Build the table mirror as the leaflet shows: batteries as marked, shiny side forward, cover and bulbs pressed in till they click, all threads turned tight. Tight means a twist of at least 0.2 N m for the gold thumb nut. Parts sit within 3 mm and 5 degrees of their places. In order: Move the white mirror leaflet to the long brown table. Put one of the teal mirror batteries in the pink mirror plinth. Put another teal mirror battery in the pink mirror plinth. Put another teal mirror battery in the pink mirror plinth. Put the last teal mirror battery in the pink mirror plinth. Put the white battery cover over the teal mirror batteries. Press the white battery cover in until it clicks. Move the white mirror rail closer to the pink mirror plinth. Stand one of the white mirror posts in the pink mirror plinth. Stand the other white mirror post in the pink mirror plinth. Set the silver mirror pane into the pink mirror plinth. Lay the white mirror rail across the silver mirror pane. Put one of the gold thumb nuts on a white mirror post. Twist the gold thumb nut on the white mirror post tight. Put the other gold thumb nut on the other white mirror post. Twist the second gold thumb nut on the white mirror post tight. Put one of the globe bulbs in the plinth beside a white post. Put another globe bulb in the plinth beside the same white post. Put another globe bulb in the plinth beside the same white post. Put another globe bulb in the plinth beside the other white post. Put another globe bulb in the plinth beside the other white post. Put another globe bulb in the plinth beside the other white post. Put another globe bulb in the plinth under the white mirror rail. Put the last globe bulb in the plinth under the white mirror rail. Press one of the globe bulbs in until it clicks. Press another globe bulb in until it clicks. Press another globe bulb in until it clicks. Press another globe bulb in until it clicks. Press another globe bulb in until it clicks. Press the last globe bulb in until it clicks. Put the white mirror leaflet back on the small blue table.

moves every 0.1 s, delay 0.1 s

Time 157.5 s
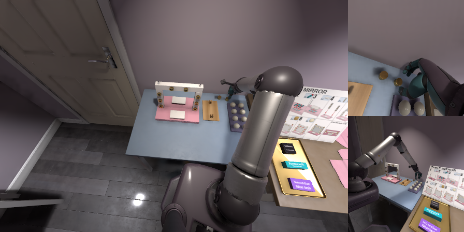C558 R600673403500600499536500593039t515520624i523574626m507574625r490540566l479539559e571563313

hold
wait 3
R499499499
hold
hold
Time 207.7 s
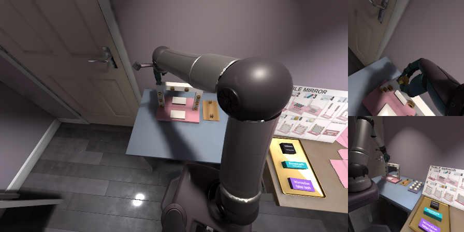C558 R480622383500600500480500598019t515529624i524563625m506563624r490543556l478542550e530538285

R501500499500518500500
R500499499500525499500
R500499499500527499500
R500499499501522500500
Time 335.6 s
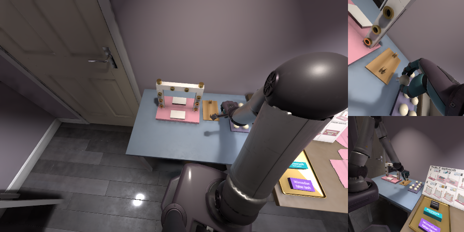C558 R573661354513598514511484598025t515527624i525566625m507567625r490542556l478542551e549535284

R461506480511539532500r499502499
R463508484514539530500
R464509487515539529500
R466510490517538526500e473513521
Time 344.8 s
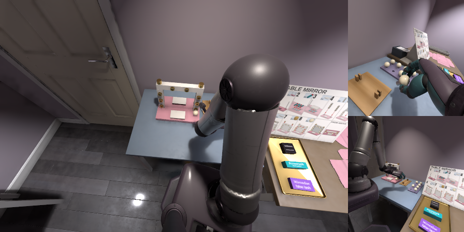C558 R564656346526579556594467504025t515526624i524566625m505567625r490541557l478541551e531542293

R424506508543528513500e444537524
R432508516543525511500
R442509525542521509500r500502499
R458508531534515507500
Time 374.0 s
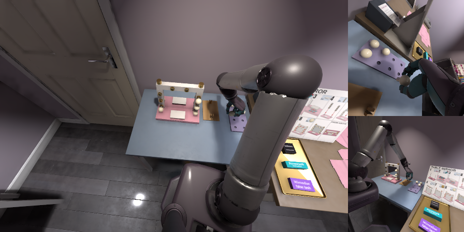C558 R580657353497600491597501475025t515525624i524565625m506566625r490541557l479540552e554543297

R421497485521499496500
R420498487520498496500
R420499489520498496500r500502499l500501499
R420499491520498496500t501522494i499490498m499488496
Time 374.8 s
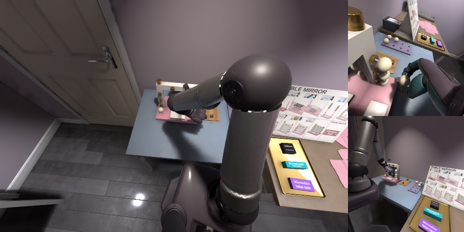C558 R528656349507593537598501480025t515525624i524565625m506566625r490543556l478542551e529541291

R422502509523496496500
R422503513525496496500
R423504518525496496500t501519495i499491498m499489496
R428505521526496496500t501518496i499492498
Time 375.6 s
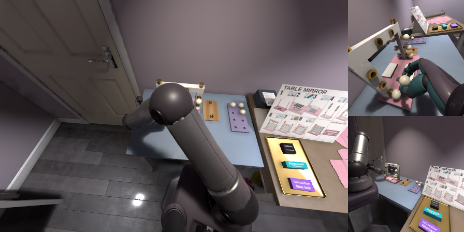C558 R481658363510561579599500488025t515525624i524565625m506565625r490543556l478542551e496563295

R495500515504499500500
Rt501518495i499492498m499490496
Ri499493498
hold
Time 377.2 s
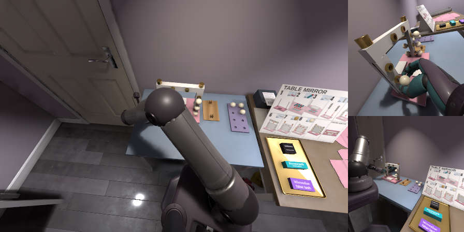C558 R480658372507559580600499491025t515525624i524565625m506565625r490543556l478542551e496565297

hold
R501499500t501514497i499494499m500493498
Rt500505499i500498499m500497499
Rt500499500i500501500m500501500
Rt500497500i500503500m500503500
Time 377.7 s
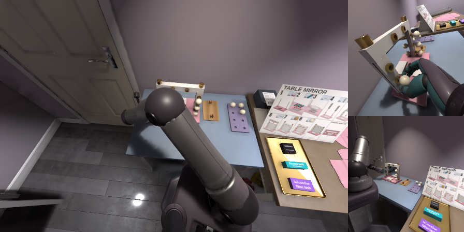C558 R480658372507559580600499492027t515524624i524565625m506566625r490543556l478542551e496565297

Rt500495500i500505500m500505500
Rt501489500i500513500m500514500r500498504l500498504
Rt500492500m500511500r500499504l500499503
Rr500498507l501498506
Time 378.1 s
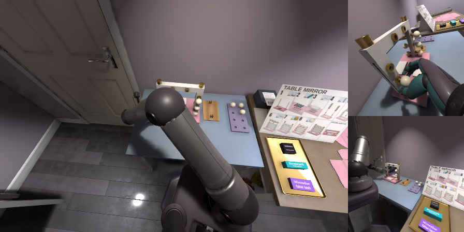C558 R480658372507559580600499491044t515516624i524575625m506576626r490542558l478541552e496565297

Rr500500504
R500496494r500500504l500500503
R499488484t500501500r500500502l500500502
R501482474498499501500t501505500i499499500m500498500r500499503l500500502
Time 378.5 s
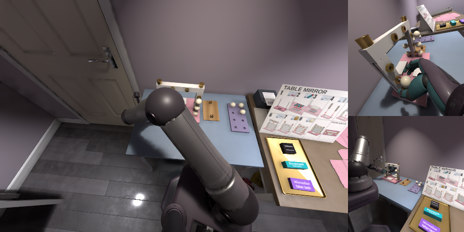C558 R480657371507559580600499491051t515513624i524579625m506580625r490541563l478540557e496564296

R507478467495498501500t501513499i499495500m500494499r500499500l501500501
R521480463487497501500t500505499i500498500m500497499r500499501l501500501
R538483460477494502500t501512498i500492499m500493498r500500499l501500499
R556487461469492502500t500495501i500500501m500501501r500500501l500499501
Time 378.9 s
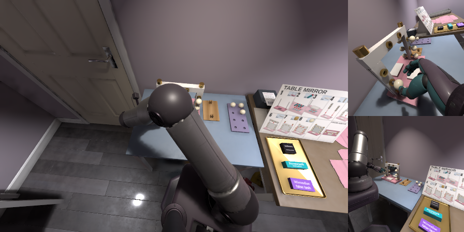C558 R483651361504566575600500494038t515522624i524576625m506575624r490540565l479540559e505552291

R569491466466491502500i500501500r500500501
R577494475466491502500t499492501e566462479
R581497485469491501500i500501500
R583498496472491501500
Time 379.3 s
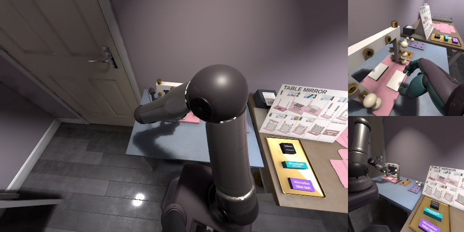C558 R504649350497589546600502504043t515518624i524576625m506576626r490540566l479539560e527538285

R584498506475490501500
R584498515478490501500
R582498522481489500500
R580498528483488499500
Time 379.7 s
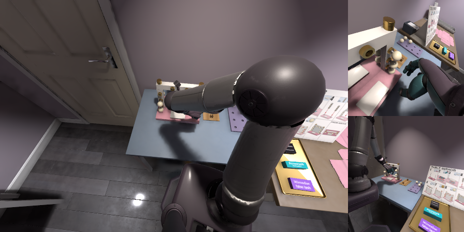C558 R531649351492598519599506514044t515517624i524576626m506576626r490540566l479539560e541535282

R578498533484486499500
R576498537484483498500
R573499541484480497500e527515527
R571502543483478494500e525520533
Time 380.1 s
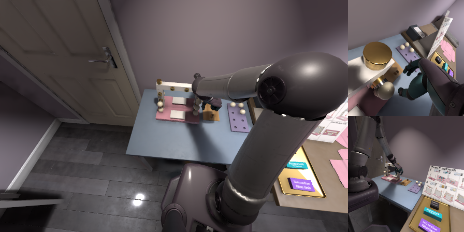C558 R557649362492600498595509529044t515517624i524576626m506576626r490540566l479539560e551537288

R569507545482475491500
R567513546481473486500
R564521545480471481500
R559528542480471478500
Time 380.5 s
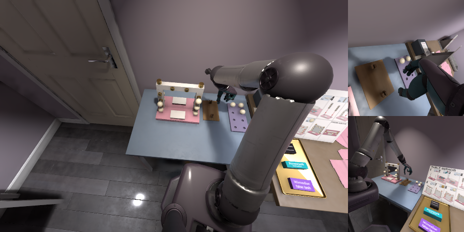C558 R580652376506597476585508553044t515517624i524576626m506576626r490540566l479539560e559547302

R552534536481474475500
R541536527485479478500
R528535515491485484500e493535530
R517527506496492491500e493523519
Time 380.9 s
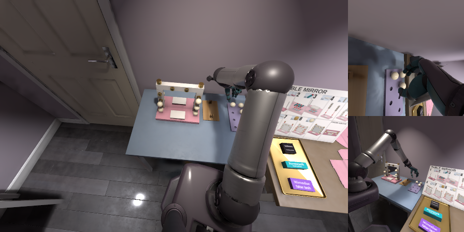C558 R598662387537585463568502573044t515517624i524576626m506576626r490540566l479539560e560562315

R507516501e494512510
R502507500500498498500
hold
hold
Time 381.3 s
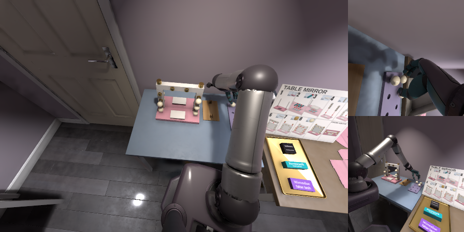C558 R601668388544582463565500576044t515517624i524576626m506576626r490540566l479539560e559565318

hold
R502507498
R504515496
R505521495501501500500
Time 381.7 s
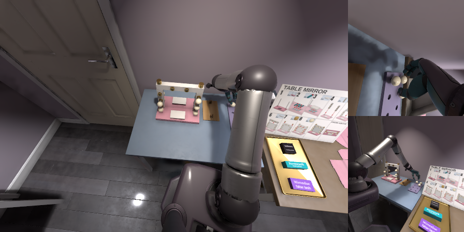C558 R601669388544582463564500577044t515517624i524576626m506576626r490540566l479539560e559566319

R505521495
R504517495
R504513496t500505500i500495500m500494500
R503508497
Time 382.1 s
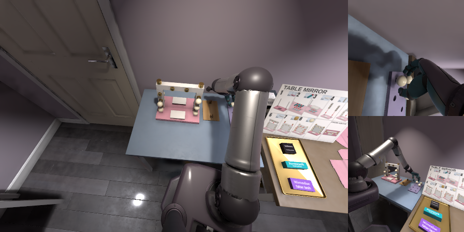C558 R603676386544582463565500576044t515517624i524576626m506576626r490540566l479539560e559569320

Rt500505500i500495500m500494500
Rt500504500i500494500m500494500
Rt500504500i500495500m500494500
Rt500504500i500494500m500494500
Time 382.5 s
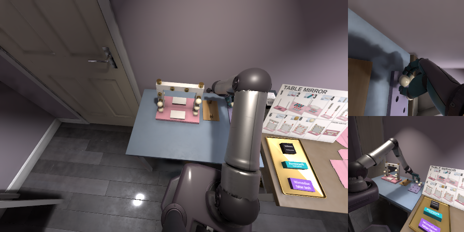C558 R603677386544582463565500576030t515523624i524569626m506568626r490540566l479539560e559569321

Rt500499500i500494500m500499500
Rt500506499i500497499m500497498
Rt501517496i499494498m500492497r500501498l501501498
Rt502525493i499491497m500489496r500500497
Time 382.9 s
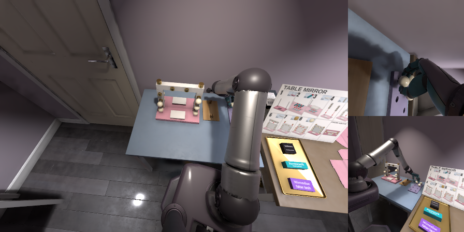C558 R603677386544582463565500576028t515523625i524566626m506566625r490540566l479539560e559569321

R501495498t502519495i499493498m500492497l501500497
R501486498t502519495i499491497m500490496r500500497l500500497
R500475498t502519495i498490497r500500497
R499466498t501520494r500500497l500500498
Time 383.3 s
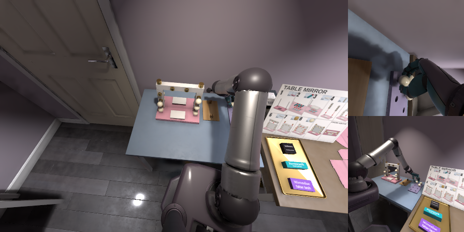C558 R603675386544582463565500576025t515525624i524566625m506565625r490540562l479539556e559567319

R493458493503504503500m499489496r500500497l501501498
R484451484508511506500t502521494l501501498
R471448474514518510500t502522494i498490497r500501497l500501498
R459449466518523511500l500500498e484454458
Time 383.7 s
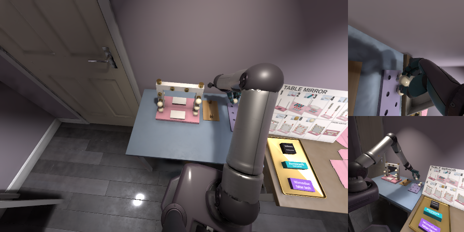C558 R601664384540584464568499573025t515525624i524566625m506565625r490540559l479540554e560560314

R448456462521526510500t502525492i498488496m500488495l500501498
R439465459522527509500t502526492i498487496m500487495r499501499
R434475457522526507500l500501499
R431483457522525505500r499501499
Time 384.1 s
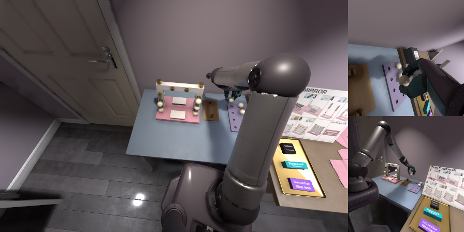C558 R582648372520596479587493548025t515525624i524565625m506565625r490541557l479541551e551543297

R429490457521523503500r500502499
R427494458521521502500
R426496460520519502500
R425498462520517502500
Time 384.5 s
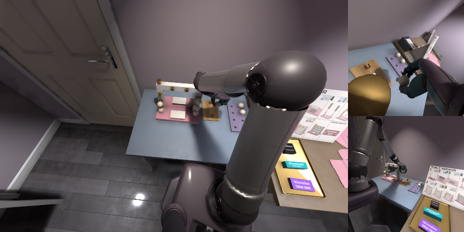C558 R558645359513599499597487522025t515525624i524565625m506565625r490543556l478542551e543537287

R424499466520515502500
R422499470521513502500
R420499475522511502500e465505496
R419499480523509502500
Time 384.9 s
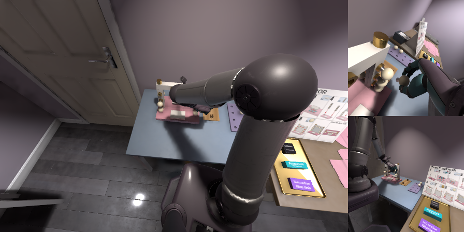C558 R533644350513597521599487502025t515525624i524565625m506565625r490543556l478542551e533537284

R418499488525507503500
R419499497527505503500
R421500509530503504500
R424500520532501504500
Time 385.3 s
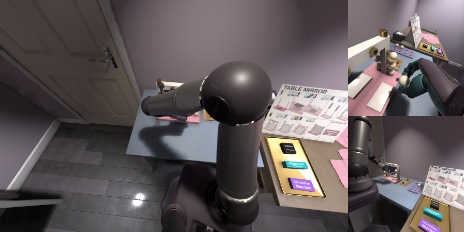C558 R506643348513588547599490491025t515525624i524565625m506565625r490543556l478542551e519542286

R431500529532500504500
R440500535531499503500e450535509
R456500537525499502500e459532508
R473500536517499502500
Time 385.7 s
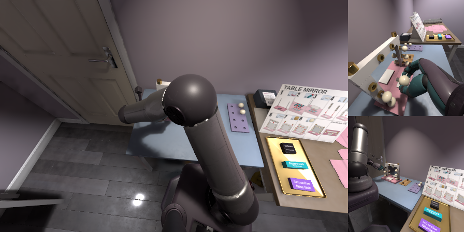C558 R484643358511566574599498488025t515525624i524565625m506565625r490543556l478542551e503552289

R488500529510499501500
hold
R500499507
hold
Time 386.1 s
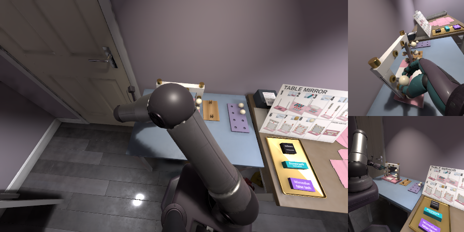C558 R479643367510557581599500488025t515525624i524565625m506565625r490543556l478542551e500557291

hold
hold
Rt501526491m500488495
hold
hold
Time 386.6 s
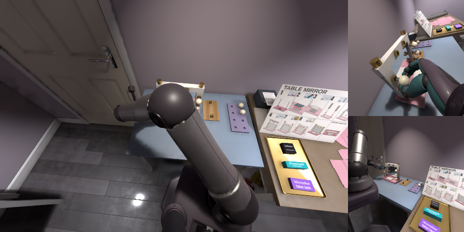C558 R479643368509557582599500489025t515525624i524565625m506565625r490543556l478542551e500556291

hold
hold
R502499499501499500500
R502499501502498500500
R503499502503498500500
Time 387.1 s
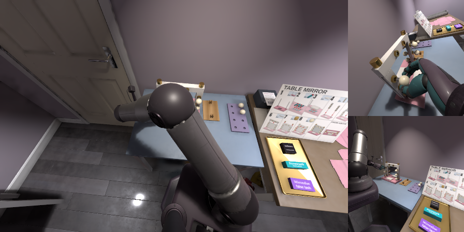C558 R479643368509557582599500490025t515525624i524565625m506565625r490543556l478542551e500556291

R502499503503498500500
R502499504
R502499504
R502499505
